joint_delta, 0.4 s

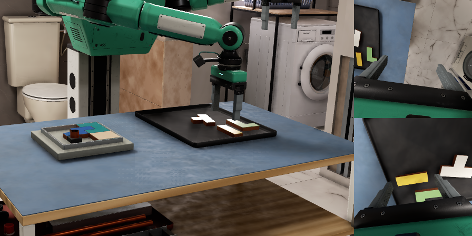R joints 91 0 -103 49 -80 82 139, 731 34 69, -1 -1 -100, -100 2 1, 93. L joints 111 58 -94 100 -76 102 -136, 567 344 281, 0 0 -100, 0 100 0, 110. Torso joints 620. Camera 2019 -911 476, -82 50 -26, 51 86 4

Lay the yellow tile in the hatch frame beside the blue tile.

R477465495446492486483500
